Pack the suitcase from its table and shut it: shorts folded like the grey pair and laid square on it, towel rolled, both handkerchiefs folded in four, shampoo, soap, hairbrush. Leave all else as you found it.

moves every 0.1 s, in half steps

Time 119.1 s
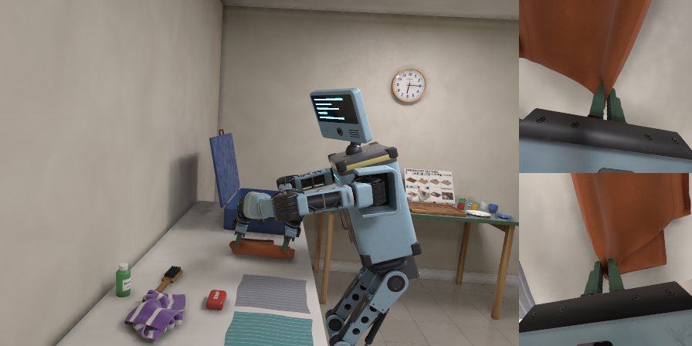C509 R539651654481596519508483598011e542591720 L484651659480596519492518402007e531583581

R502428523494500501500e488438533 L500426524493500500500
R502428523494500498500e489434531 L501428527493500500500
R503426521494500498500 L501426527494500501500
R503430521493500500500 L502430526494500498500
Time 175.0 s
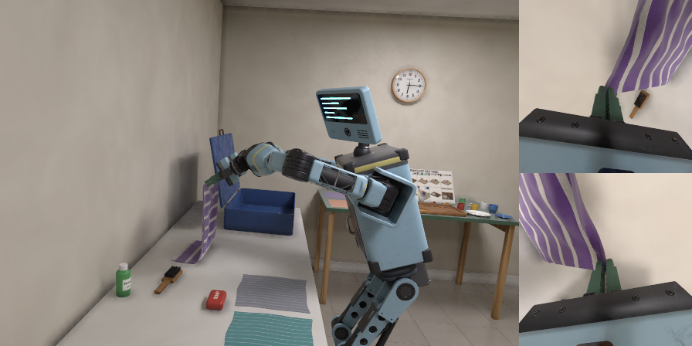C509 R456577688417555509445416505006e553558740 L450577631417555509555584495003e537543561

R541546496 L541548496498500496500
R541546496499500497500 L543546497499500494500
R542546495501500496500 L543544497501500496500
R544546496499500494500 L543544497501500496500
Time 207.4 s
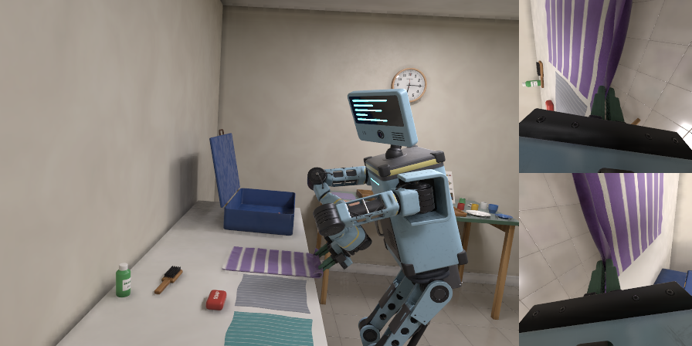C509 R580662666429570506430428506004e578577708 L578663628429570506570571494004e570591573

R521502497498500470500 L523502498497500472500
R514502500498500470500 L516502498498500470500e495478475
R507498500497500469500 L506498499500500468500e493468471
R500496500498500467500 L500496500498498467500
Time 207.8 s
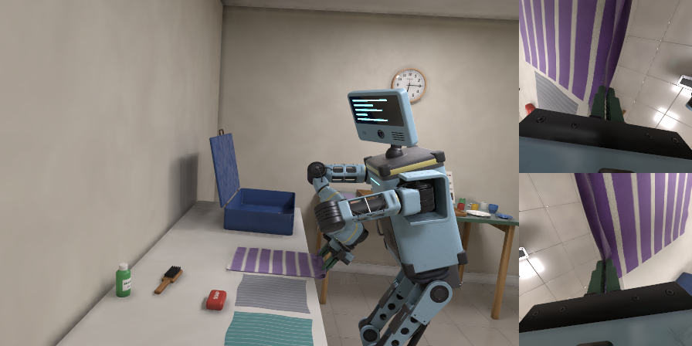C509 R584662666443582505418443506004e578570715 L581663628443582505582557493004e569587568

R494494501498500467500e508468549 L496492499496500466500
R492490502496500466500e514478558 L493490500497500464500
R491490503497500464500e514476551 L492488502497500464500
R491490503497500464500e511470534 L492488502497500464500
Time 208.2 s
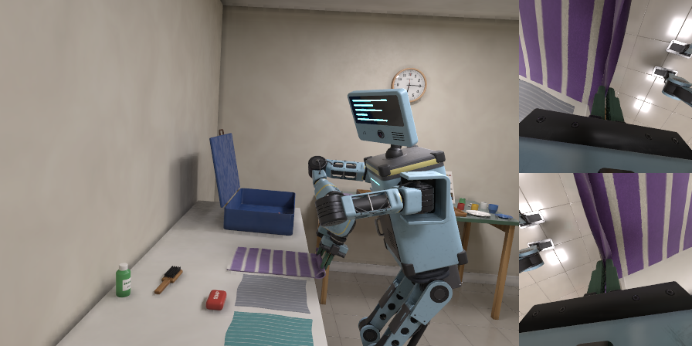C509 R583661666465594503407465508004e581564725 L580661628466594502594534492004e569579561

R490490501497500464500 L490492501498500463500
R490492501497500462500 L490492501498500463500
R487494501497500462500 L490494501498500463500
R489498502497500462500 L490496501498500463500
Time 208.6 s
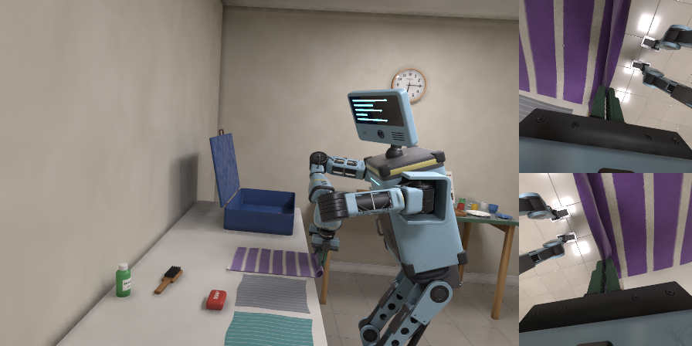C509 R580659666495600501400495508004e582560729 L578659628495600500600505492004e569576557

R489498502497500462500 L489498502498500460500
R488498504497500462500 L489498502498500460500
R488500504498500460500 L487498501498500460500
R489500502498500460500 L487498501497500462500
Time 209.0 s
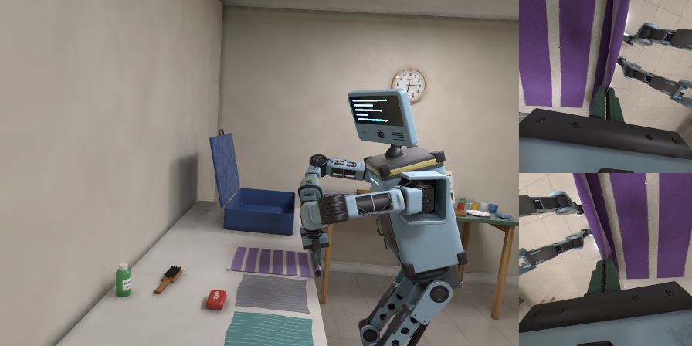C509 R577658667524597498403524508004e583565731 L575659629524597499597476492004e569579557

R490500501497500462500 L490500501497500462500
R492500502497500462500 L490500501497500462500
R491502503498500463500 L488500499497500464500e498522532
R491504503499500466500 L488502499497500464500
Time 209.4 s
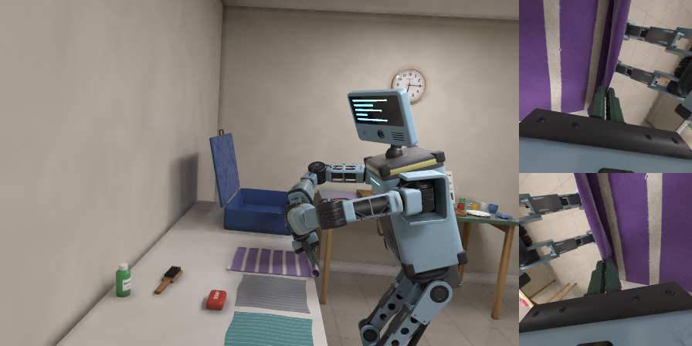C509 R575658667548588496412548507004e582574727 L573658629548588497588452493004e569584562

R492506502499500466500 L491506499496500466500
R493508503497500464500 L493508500496500466500
R493508503498500467500 L493508500498500467500
R493510503498500467500 L493510500498502467500
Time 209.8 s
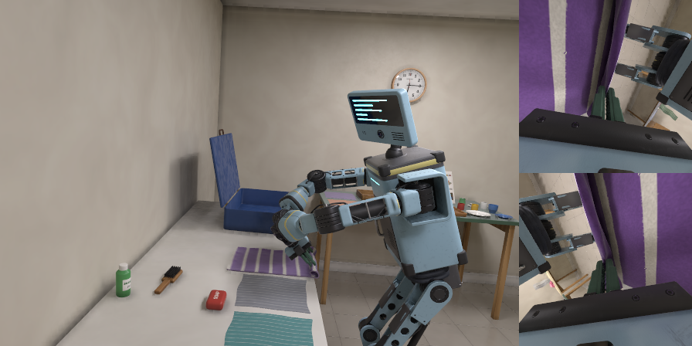C509 R573659667571570494430571506004e581584719 L570660629571570495570429494004e570592572

R494512501498498467500e500544435 L494512498498502467500
R496512502498498470500e504544433 L494512498497500469500
R496506502499500483500e506530456 L496508499498500482500
hold
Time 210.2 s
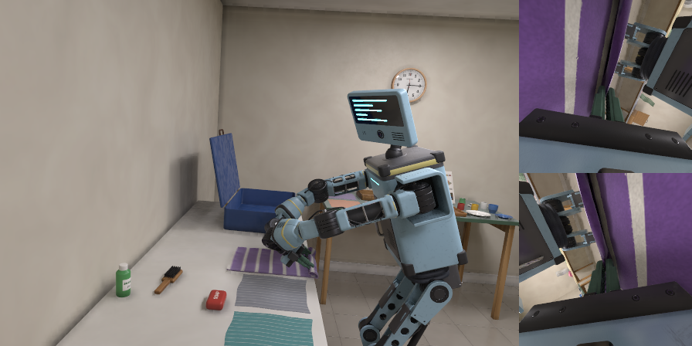C509 R571661667583555493445584504004e582593707 L569662630584554494554416495004e573599584

hold
hold
hold
hold
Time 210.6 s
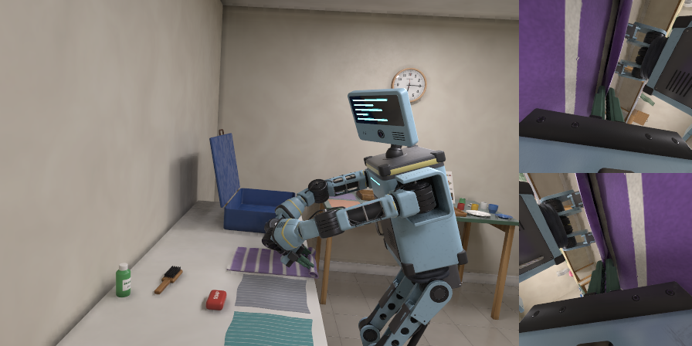C509 R571661667583555493445584504004e582593707 L569662630583555493555416495004e573599584

R494502501 L494500498
R489502502 L488502499
R486504503 L486504500
R486504503 L486504500
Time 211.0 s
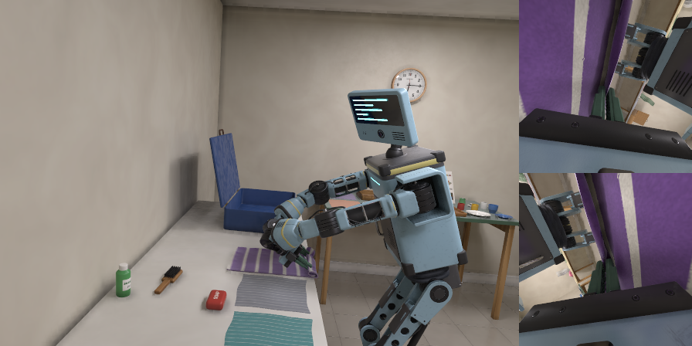C509 R569662667583555493445584504004e582594704 L567662630584555494554416495004e574599587

R492502502 L491502499
hold
hold
R502496501501500498514 L501496498500500500514
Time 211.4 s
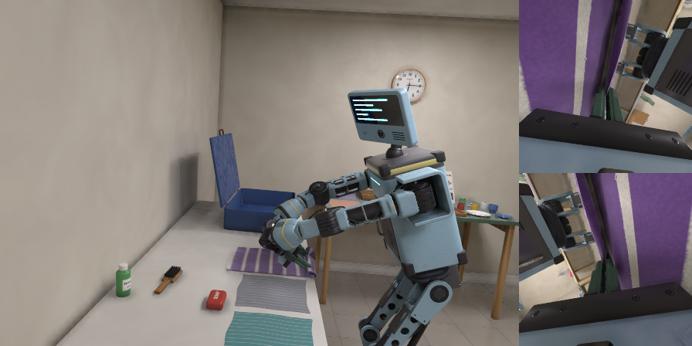C509 R568662667583555493445584504007e582595702 L566663630583555493554416495004e574599589

R502494501501500498512 L501492498500500500512
R497494501 L497494501
R493498500 L492498502
R486498500 L486498503
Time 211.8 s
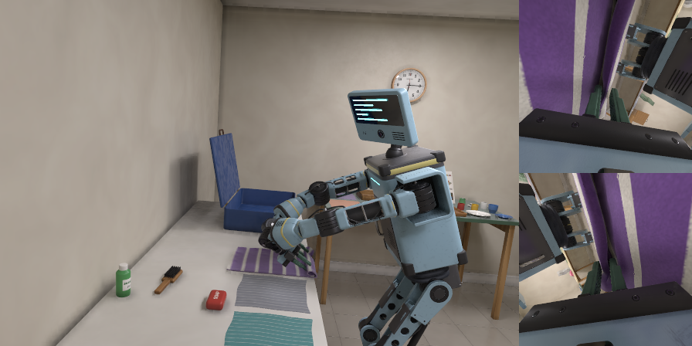C509 R567661668584554493446584505016e582594702 L565661630583555493555416495016e574599589

R482498502 L482498502
R480496501501498503500 L480496501499500502500
R480496501499498504500 L479496503499500504500
R477494502501500506500 L479494503501500506500
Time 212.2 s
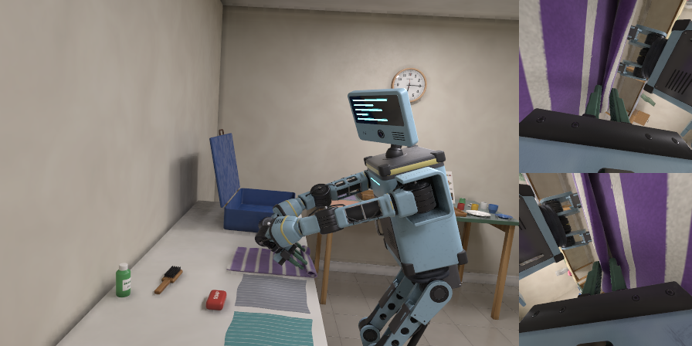C509 R563660668582556493444583504016e583596695 L560661630582556494556417496016e575599596

R479494503502500508500 L479494503500500507500
R487496501 L486496500
hold
L500502500
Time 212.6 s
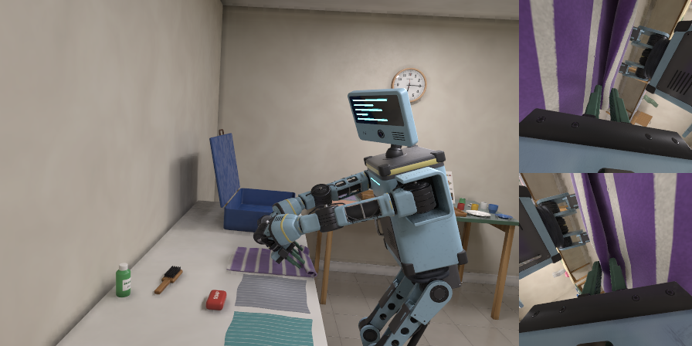C509 R560660668581559494441581505016e583596692 L558660630581558494558419496016e576598600

hold
hold
hold
R502494501501500503524 L503494499501500503524
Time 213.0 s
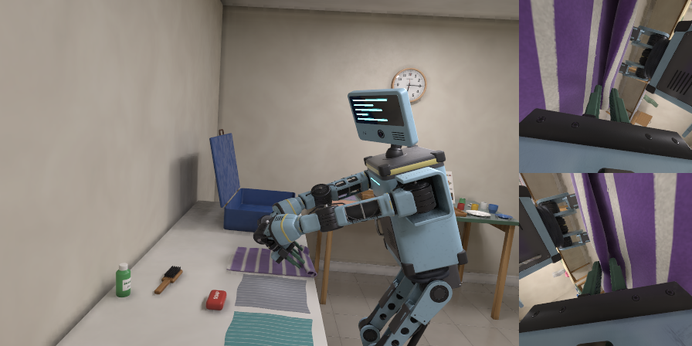C509 R560659668580559494441581505018e583596692 L558660631581559493558419496017e576598600

R506486499 L507486500501500506500
R500486500499502504500 L500486500501500506500
R491494499498500506500 L490492501501500506500
R483496503500500507500 L484496502501500506500
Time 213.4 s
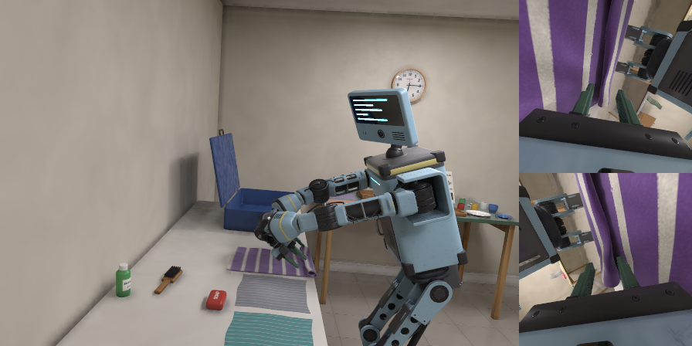C509 R560657668578562494438578505040e581591700 L557657631578562494562422495040e573595592

R482496502502500508500 L483498501500500507500
R487494501503500514500 L487494501500500514500e485476473
R493488500501500520500 L492488502502500523500
R494484501501500527500 L496484499502500526500
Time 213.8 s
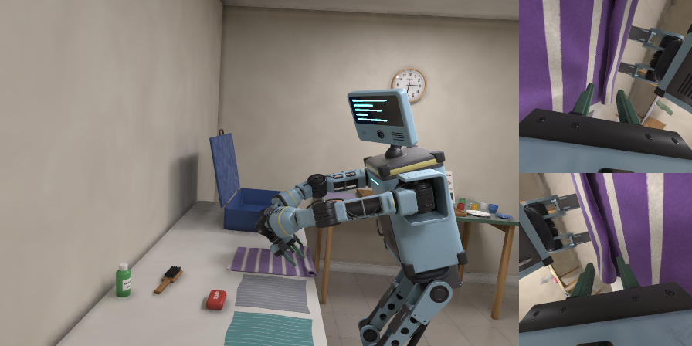C509 R557655669570572495429570506040e580586705 L555656631569572494572430494040e570590586

R496482499502500530500 L497482501503500528500
R500486500502500530500 L502486501503498531500
R503490499502500530500e502444547 L504488501503498531500
R507492500502500530500 L508490498502500530500
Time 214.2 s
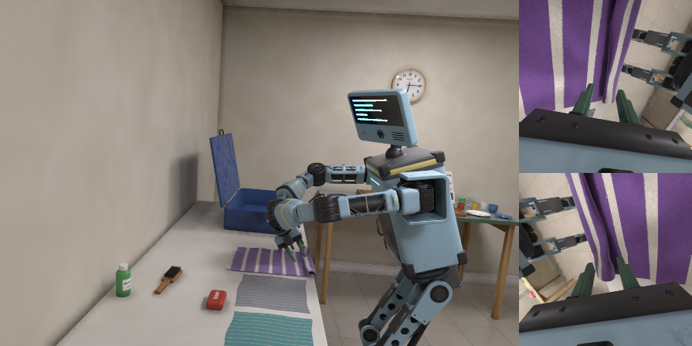C509 R557653669551586496414551507040e579573718 L555653631551586496586449493040e568582573

R510492499503500531500 L511492498502500530500e497462457
R516492498502500533500 L516494498503500531500
R519492496502500533500 L518494498502500533500
R522496496502500533500 L523496498502500533500
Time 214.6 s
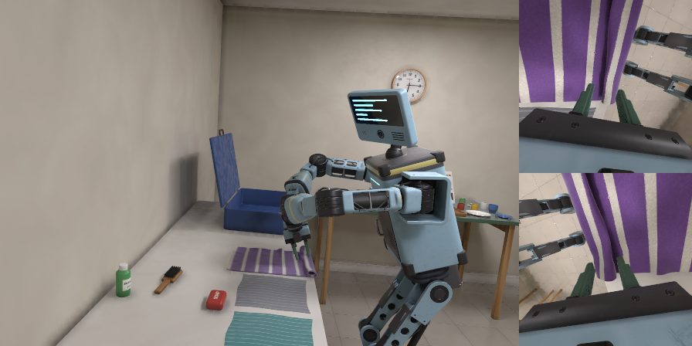C509 R561651668531595498405532508040e581562726 L558652630532595497595468492040e568574563

R522496496502500530500 L523498498502500530500
R516498498501500517500 L516498498502500518500
hold
hold
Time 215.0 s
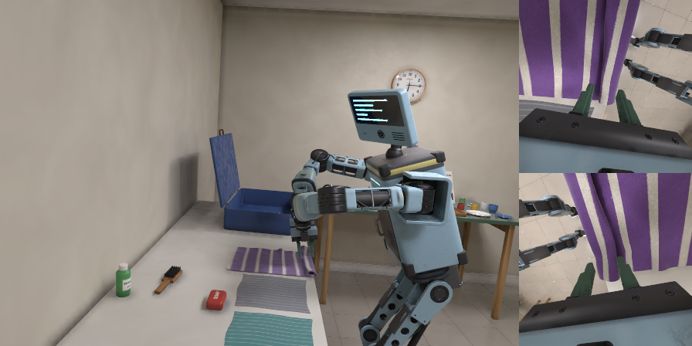C509 R564651668517598499402517508040e582557728 L562651630517599499598483492040e568571559

hold
hold
hold
R506500502501500503540 L505502496501500503540
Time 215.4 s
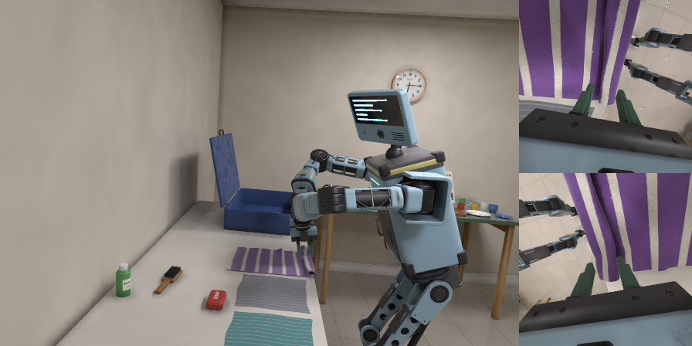C509 R564651668517598499402517508040e582557728 L562651630517599499598483492040e568571559

R513502506500500507540 L512504493501500506540
R518506509501500510540 L517508490499500509540e502490489
R521512512501500510540 L521512487499500512540e502490489
R518518509501500513500e504506512 L518516491501500513531
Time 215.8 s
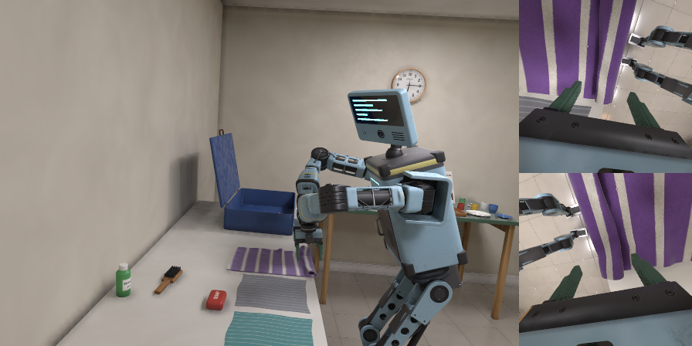C509 R568653670510600499401510508096e583554730 L566654628510600499599490492090e569570557

R514522504501500513500e503516514 L514522493501500513500
R513526502501500510500e501526510 L512526496499500512500
R510530499501500510500e499534509 L511530498501500510500
R506534499502500508500e498534503 L507534500502500508500
